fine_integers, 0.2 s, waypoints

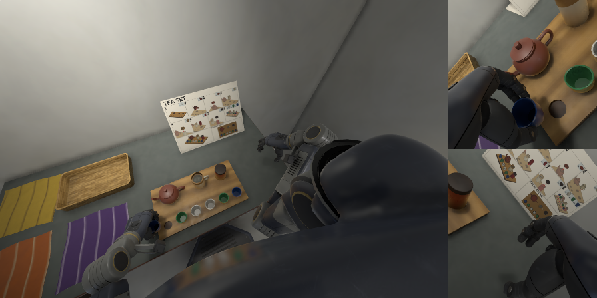R 325 -352 184, 0 0 -100, 94 34 0, 64, tips 15 7 125, 24 86 126, 6 86 125, -10 40 66, -21 39 60. L 277 185 93, 0 0 -100, -97 26 0, 37, tips 15 -17 124, 24 -70 125, 6 -70 125, -10 -42 56, -22 -42 51. Base. Head -25 56. Camera 95 -30 740, 50 -23 -83, -42 -91 0
32507,-35233,18355,18036,25673,-5,6364,1477,736,12452,2375,8573,12561,604,8626,12509,-977,3995,6585,-2137,3909,5950,27718,18470,9273,-19082,24947,18,3749,1507,-1737,12436,2382,-6996,12532,630,-6976,12519,-1049,-4213,5610,-2188,-4158,5098,0,0,0,-4353,9806

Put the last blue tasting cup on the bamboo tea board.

32499,-35235,18355,18038,25676,-4,6362,1473,764,12452,2368,8567,12550,600,8685,12508,-981,3986,6580,-2104,3919,5940,27667,16053,8446,-19075,24969,-20,2269,1610,-3155,12227,2286,-6336,12379,624,-6361,12328,-1072,-4236,5597,-2111,-4082,5174,-3,1,0,-4353,9806
